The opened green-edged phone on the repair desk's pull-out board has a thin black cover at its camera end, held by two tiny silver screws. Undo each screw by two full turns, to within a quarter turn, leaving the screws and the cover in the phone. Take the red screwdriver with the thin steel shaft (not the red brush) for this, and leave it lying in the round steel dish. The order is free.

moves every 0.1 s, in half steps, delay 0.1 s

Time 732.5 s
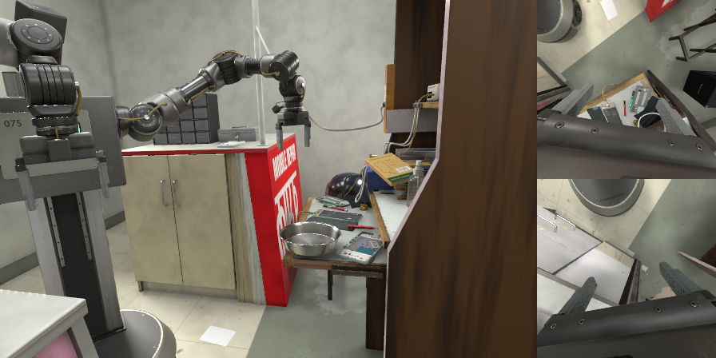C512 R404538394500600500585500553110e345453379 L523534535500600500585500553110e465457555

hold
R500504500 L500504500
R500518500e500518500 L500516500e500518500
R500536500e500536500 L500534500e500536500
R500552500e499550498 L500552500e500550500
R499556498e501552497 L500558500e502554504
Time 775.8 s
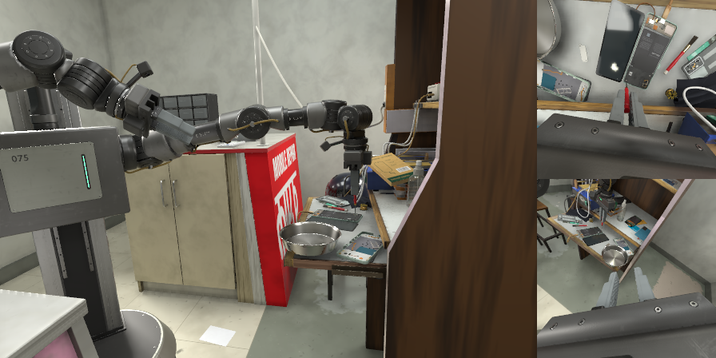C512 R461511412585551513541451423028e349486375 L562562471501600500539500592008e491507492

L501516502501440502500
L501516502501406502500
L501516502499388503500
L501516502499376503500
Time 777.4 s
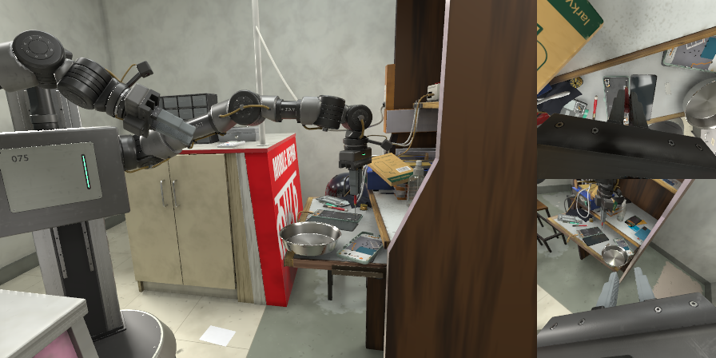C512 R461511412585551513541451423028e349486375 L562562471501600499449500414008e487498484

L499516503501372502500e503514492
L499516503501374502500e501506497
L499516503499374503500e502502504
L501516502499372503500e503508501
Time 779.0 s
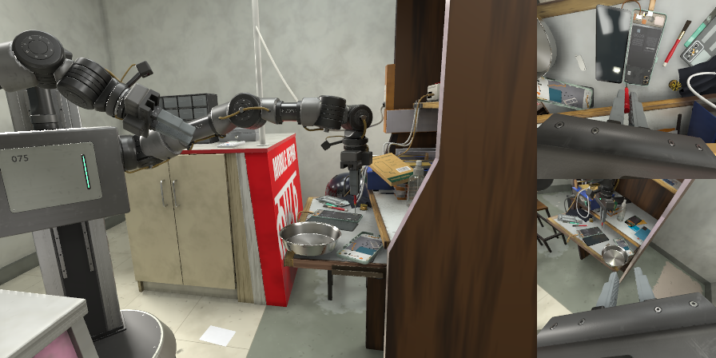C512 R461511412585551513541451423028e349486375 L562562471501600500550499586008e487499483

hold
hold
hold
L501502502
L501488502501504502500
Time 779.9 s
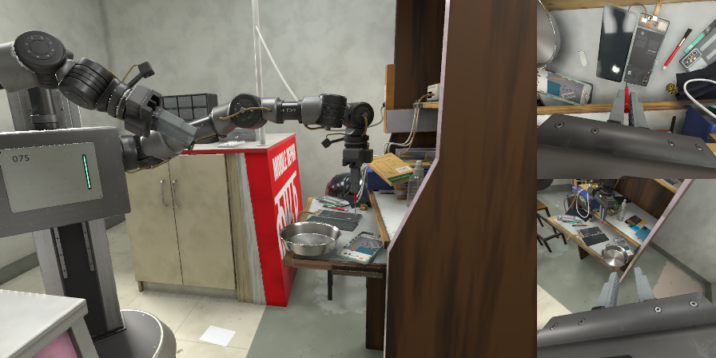C512 R462511412585551513541451423028e349486375 L562560471500600500554500584008e487499483

L502502499500620500500
L502500499500624500500
L500498500500624500500
L498498501498624501500
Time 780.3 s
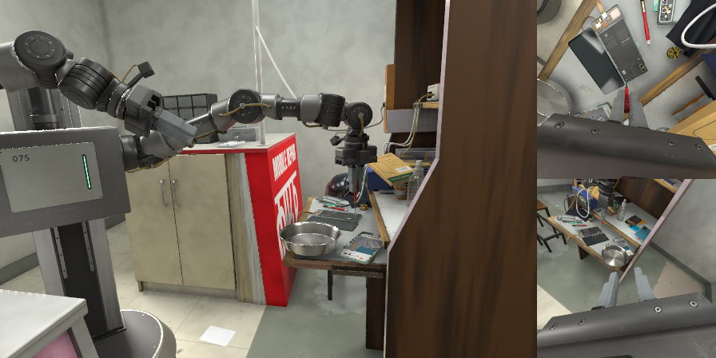C512 R462511412585552513541451423028e349486375 L562560471500600501597500522008e486495485

L498500501498624501500
L500500500498624501500
L500500500499624498500
L499500503499624498500
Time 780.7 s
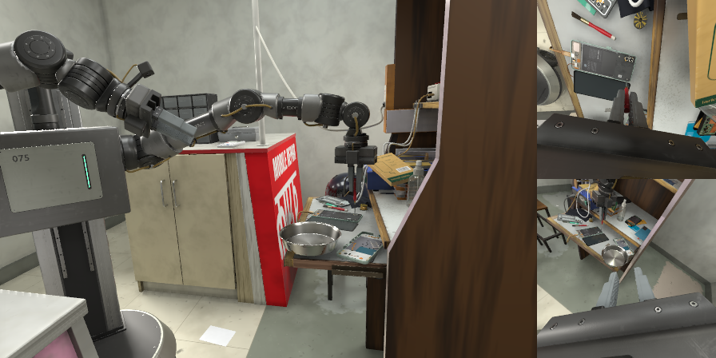C512 R462511412585552513541451423028e349486375 L562560471500600500582500443008e487495487

L498500505500624500500e512526521
L500498509500624500500
L499500513500622500500
L500500515498624501500
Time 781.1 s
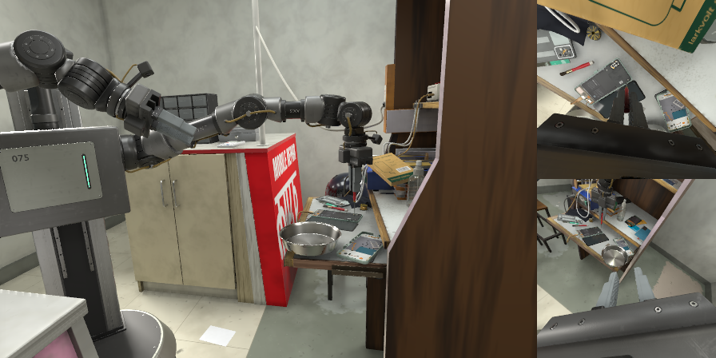C512 R462511412585551513541451423028e349486375 L562560472501600501515501401008e489499490

L497498519501626502500e510528522
L498498521501624502500e505514517
L498498521500624500500e502500514
L498498521498624501500e500496515
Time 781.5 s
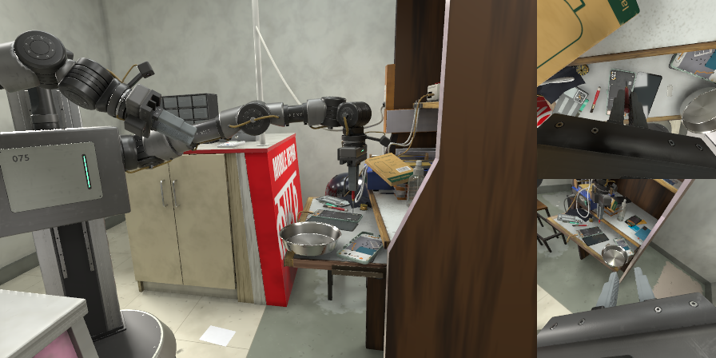C512 R462511412585552513541451423028e349486375 L562560475500600501438500422008e490504494

L499498522500624500500e500498515
L498498525500624500500e503502516
L500498524500624500500e503504516
L499498522500624500500e502502514
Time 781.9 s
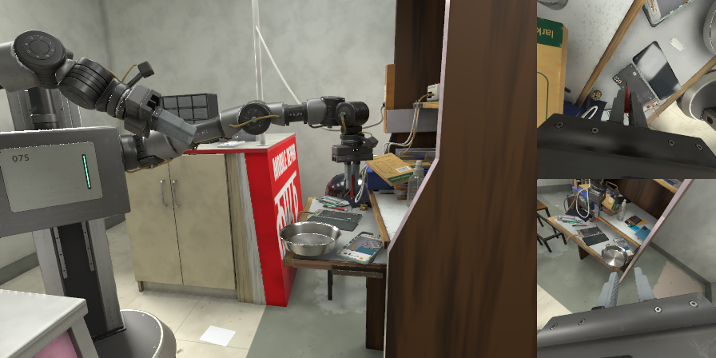C512 R462511412585551513541451423028e349486375 L561560480500600500400500503008e491504498

L497498519500624500500e500498511
L497498519500626500500e500496511
L497498517500626500500e502502510
L498498514500624500500e502504510
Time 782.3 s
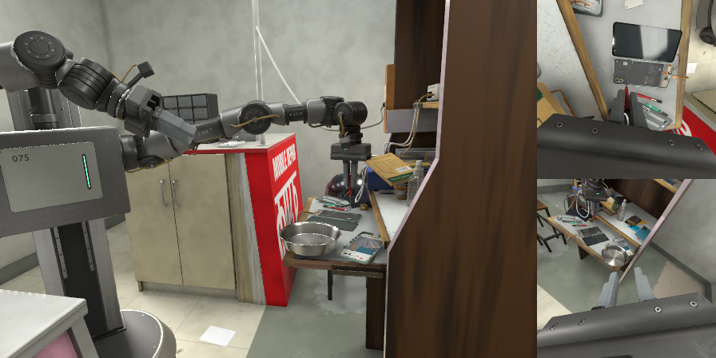C512 R462511412585551513541451423028e349486375 L561559483500600500427500568008e491503500

L500498509500624500500e501504506
L499498507500624500500e500500504
L499498503500626500500e502506504
L499498503502622499500
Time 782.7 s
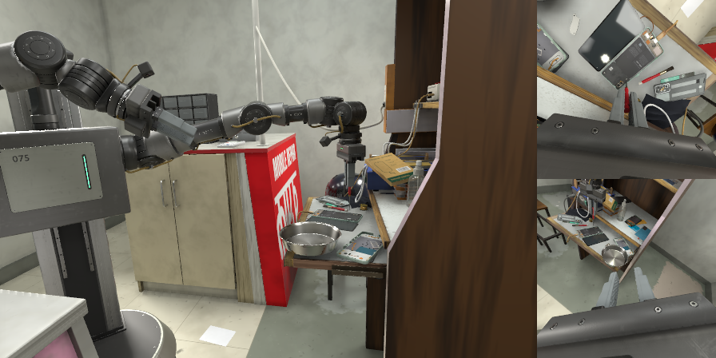C512 R462511412585552513541452423028e349486375 L561559485500600500510500600008e491504502

L500500500502602499500
L500502500500576500500
L500502500500542500500
L498500501500518500500
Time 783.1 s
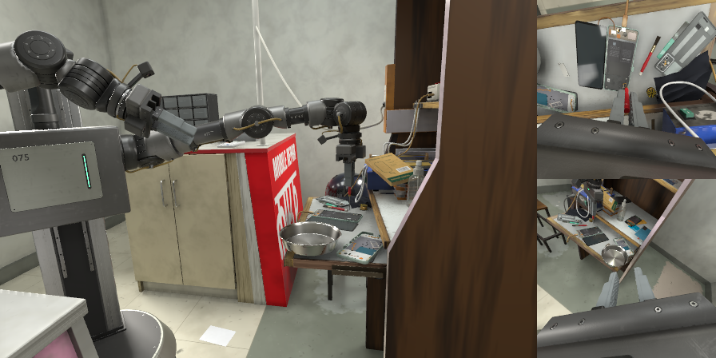C512 R462511412585552513541451423028e349486375 L561559485500600500560500580008e492507502

L498500501500504500500
hold
hold
L499504498
L497508497
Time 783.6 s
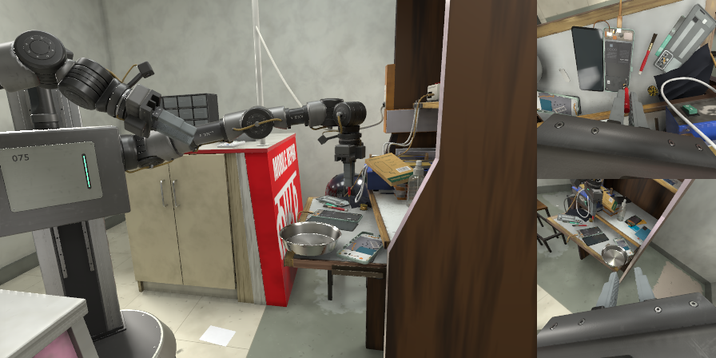C512 R462511412585552513541451423028e349486375 L561560486500600500561500579008e492507503

L497510499
L498510501
L500508500
L500506500
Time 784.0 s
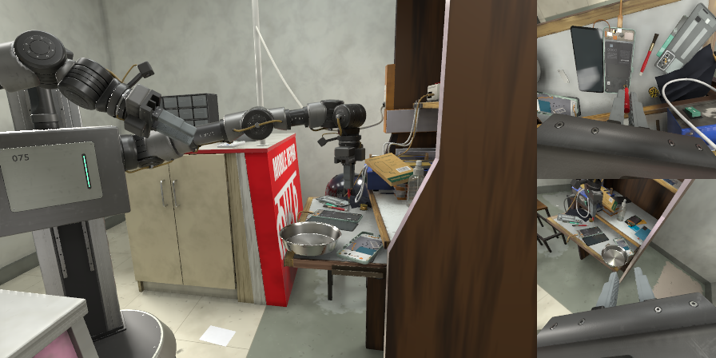C512 R462511412585552513541451423028e349486375 L561561485500600500561500579008e492508502

L500510500
L500516500e499500498
hold
hold
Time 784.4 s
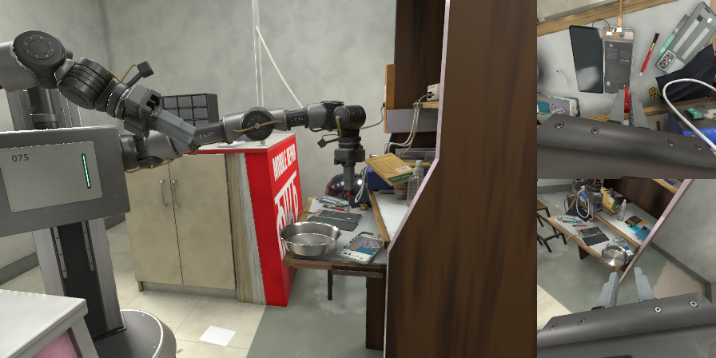C512 R461511412585551513541451423028e349486375 L561562485501600500561499579008e492508502

L501516502
hold
L501516502
L501510502
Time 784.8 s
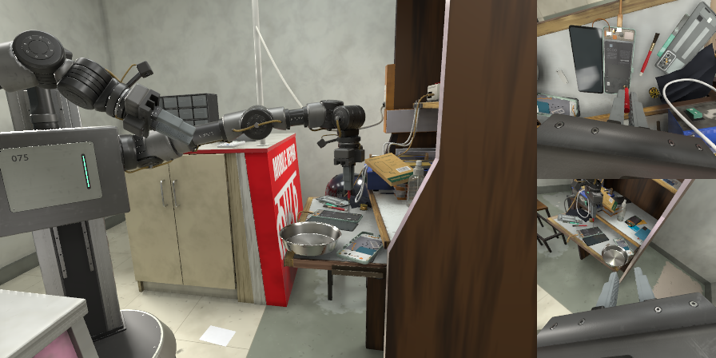C512 R461511412585551513541451423028e349486375 L561562485501600500561499579008e492508502

L501498502
L501494502
L503494501
hold
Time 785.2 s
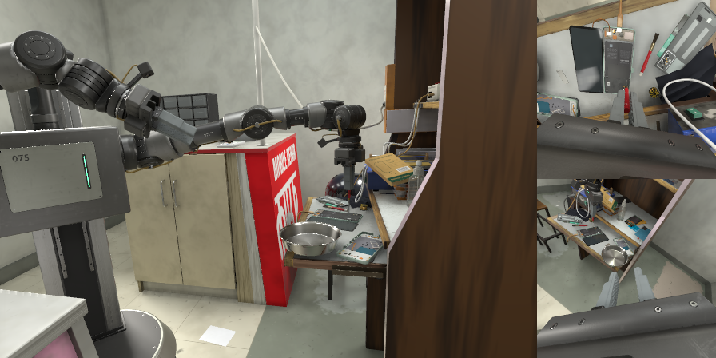C512 R462511412585552513541452423028e349486375 L561562485500600500561500579008e492507502

L499498498
L500502500
L500504500
L500508500
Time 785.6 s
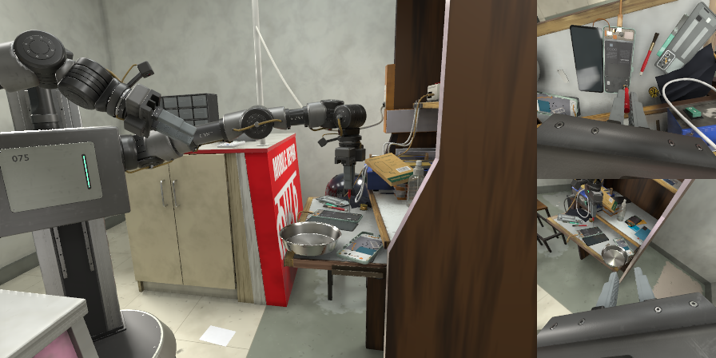C512 R462511412585551513541451423028e349486375 L561562485500600500561500579008e492507502

L500514500
L500516500
hold
L501516502
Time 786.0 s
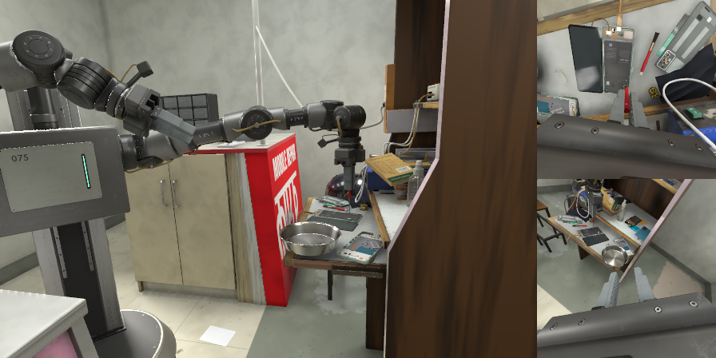C512 R461511412585551513541451423028e349486375 L561562485501600500561499579008e492508502

hold
hold
L501516502501472502500
L501516502499440503500
L501516502499406503500
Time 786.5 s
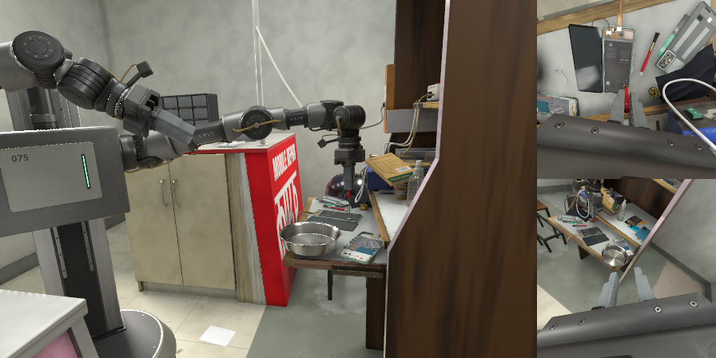C512 R461511412585551513541451423028e349486375 L561562485501600500558499582008e492508502

L501516502499388503500
L500516500501376502500
L500516500501372502500
L501516502499372503500
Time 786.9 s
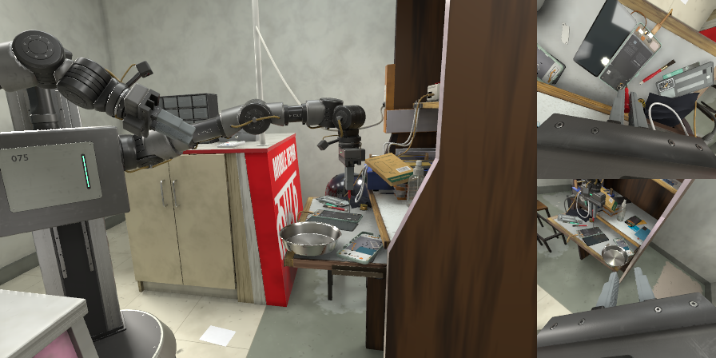C512 R461511412585551513541451423028e349486375 L561562485501600500484500599008e490500499

L501516502498372501500
L501516502498372501500
L501516502499370503500
L501516502499372503500
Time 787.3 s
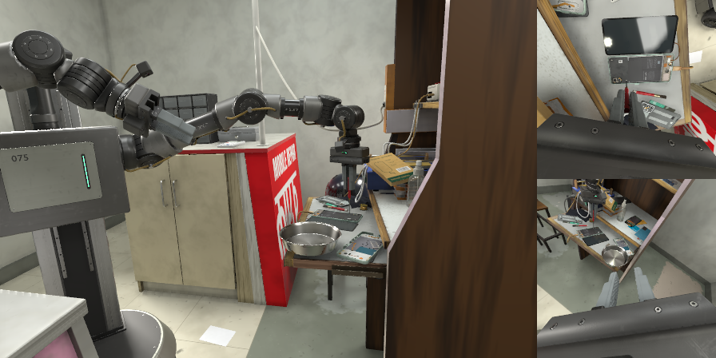C512 R461511412585551513541451423028e349486375 L561562485501600500422501563008e488494496

L501516502499372503500
L501516502498372501500
L501516502499372503500
L501516502501372502500
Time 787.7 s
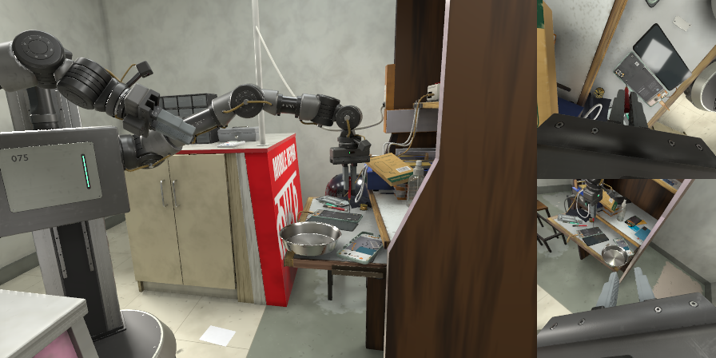C512 R461511412585551513541451423028e349486375 L561562485501600500401501485008e486491495

L501516502501372502500
L499516503501372502500
L499516503498372501500
L500516504499372503500
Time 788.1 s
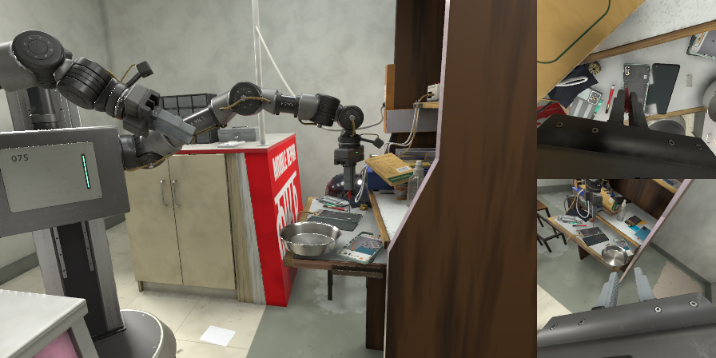C512 R461511412585551513541451423028e349486375 L561562485501600500453501412008e486490494

L501516502499372503500
L501516502499370503500
L499516503501372502500
L499516503501372502500e511538484
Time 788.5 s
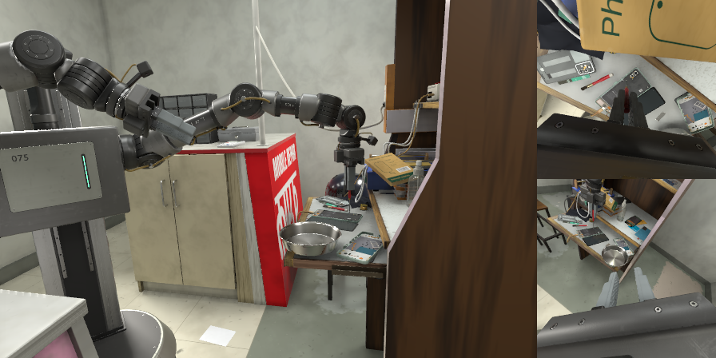C512 R461511412585551513541451423028e349486375 L561562485501600500524500403008e487492493

L499516503499372503500e511538484
L499516503499372503500e508526492
L499516503499372503500e504512498
L501516502499372503500e503508501
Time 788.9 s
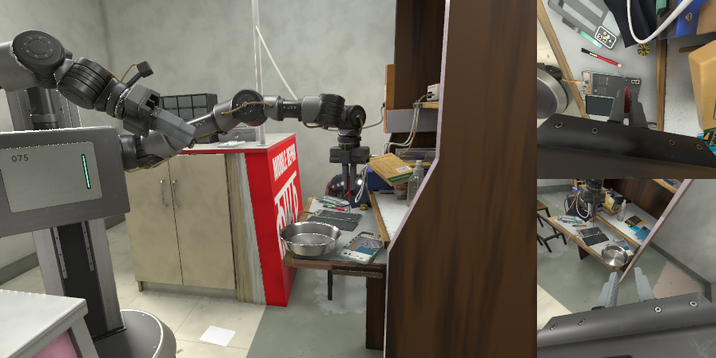C512 R462511412585551513541451423028e349486375 L561562485501600500588499452008e488497490

L501516502499372503500e502508499
L501516502499372503500e503508501
L501516502501376502500e503506501
L501516502501390502500e502506499
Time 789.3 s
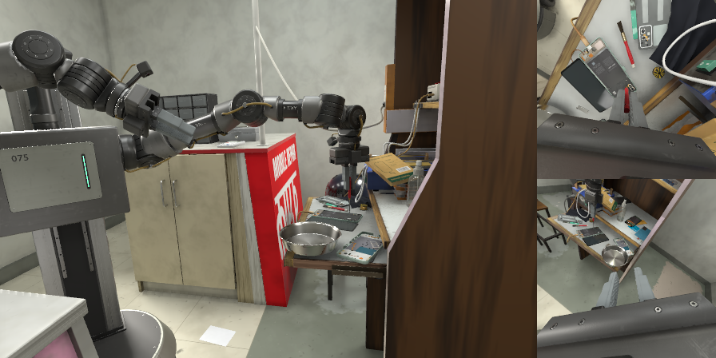C512 R461511412585551513541451423028e349486375 L561562485501600500591499543008e488497490

L501516502501412502500e503506501
L501516502499448503500
hold
hold
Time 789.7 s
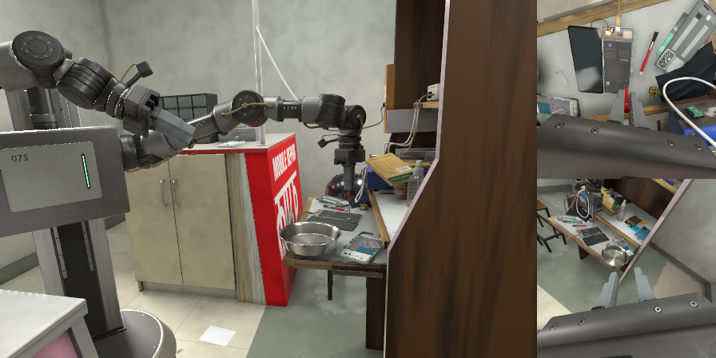C512 R461511412585551513541451423028e349486375 L561562485501600500560499580008e488498490

L501516502500498500500
hold
hold
L501516502
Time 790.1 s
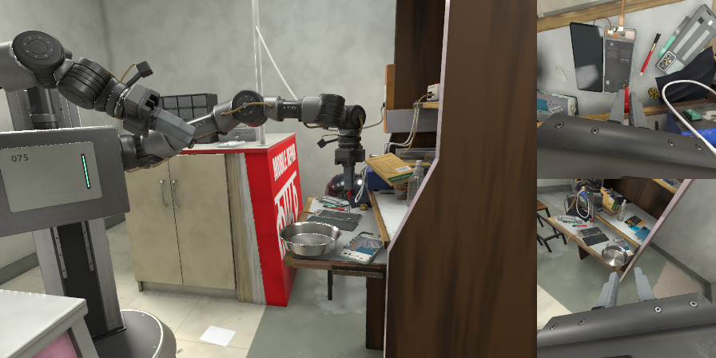C512 R461511412585551513541451423028e349486375 L561562485501600500558499581008e488497490

hold
hold
L501504502
L501494502
L501492502
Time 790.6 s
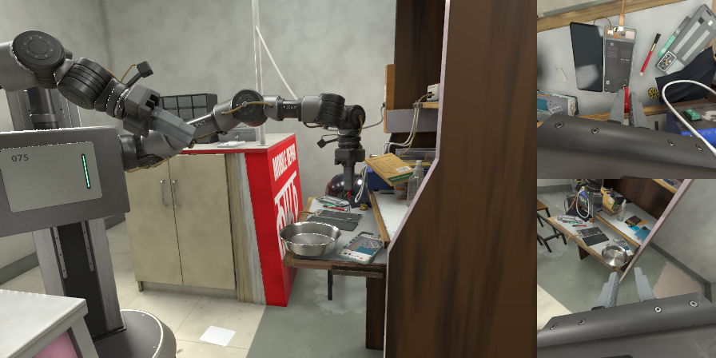C512 R462511412585552513541451423028e349486375 L561562485500600500558500581008e488497490

L500492500501504502500
L497496499500528500500
L499498498500558500500
L500500500500590500500
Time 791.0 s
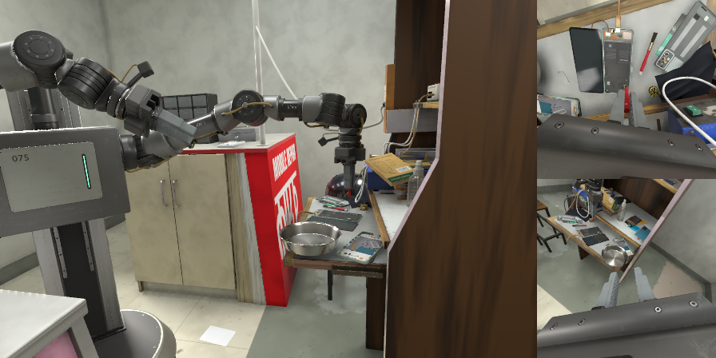C512 R462511412585551513541451423028e349486375 L561561485500600500571500570008e488496491

L500500500500610500500
L500498500500622500500
L500498500499624498500
L500498500500626500500
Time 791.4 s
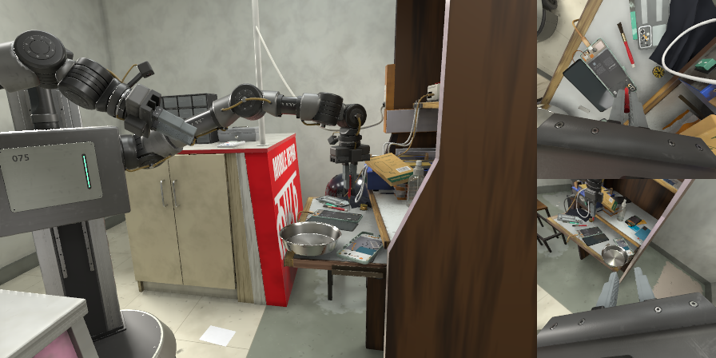C512 R462511412585551513541451423028e349486375 L561561485500600500599500512008e487492492

L499500498500626500500
L497500499500624500500
L500500500498626501500
L500498500498626501500
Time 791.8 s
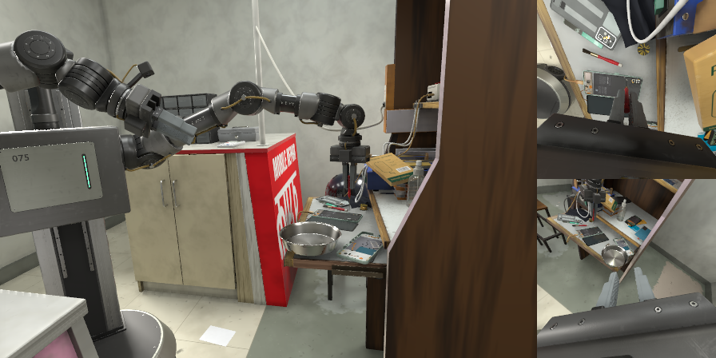C512 R462511412585552513541451423028e349486375 L561561485500600501576500435008e486489494

L501500502500626500500
L500500500499626498500
L497500499500626500500
L497498499498624501500
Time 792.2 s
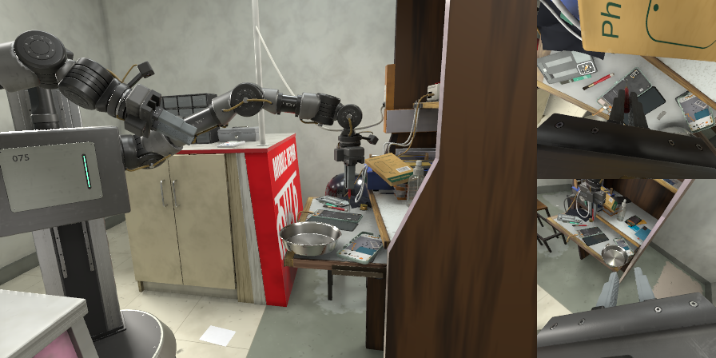C512 R462511412585552513541451423028e349486375 L561561485500600500502500400008e486490495

L500500500498626501500e513530514
L501500502498626501500
L500500500500626500500
L498500501500624500500
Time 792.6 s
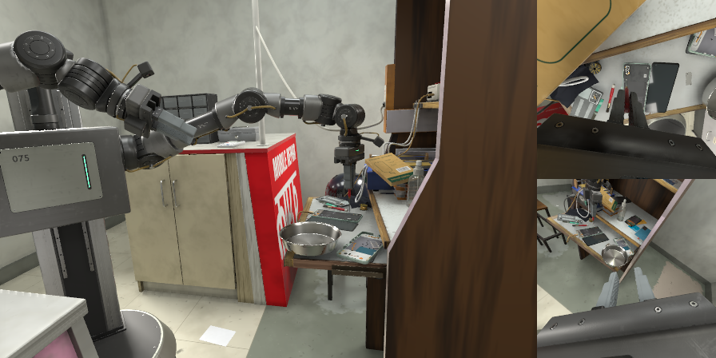C512 R462511412585552513541451423028e349486375 L561561485500600500421500439008e488496497

L497500499500624500500
L498500501500626500500
L500500500500626500500
L500500500501624502500e506522508
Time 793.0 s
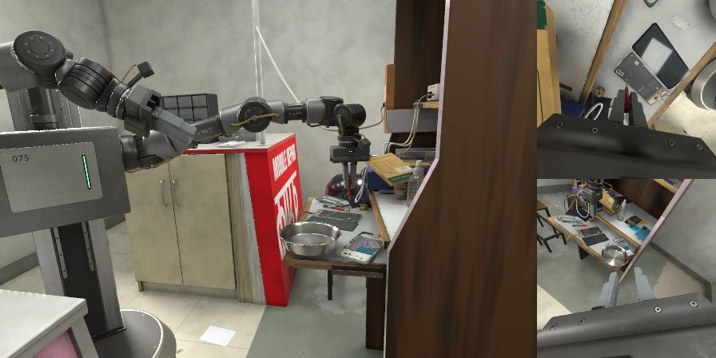C512 R462511412585552513541451423028e349486375 L561561485501600500400501507008e490501500

L498500501501624502500e502506504
L497498499501626502500e499496498
L498498501500626500500e500498500
L500500500500626500500e500500500
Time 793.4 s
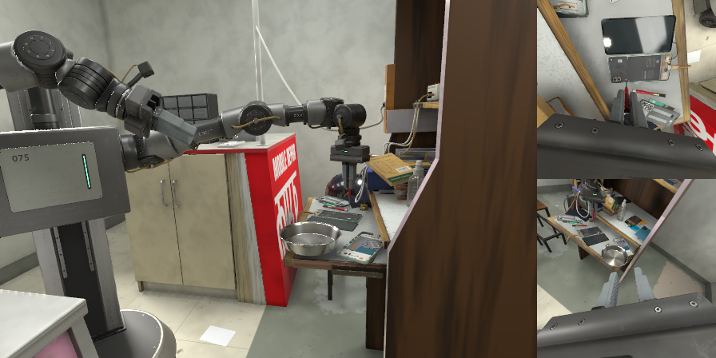C512 R462511412585551513541451423028e349486375 L561561485500600500445500584008e491504501

L500500500500626500500e501504502
L500500500500626500500
L500498500500622500500
L500500500500608500500
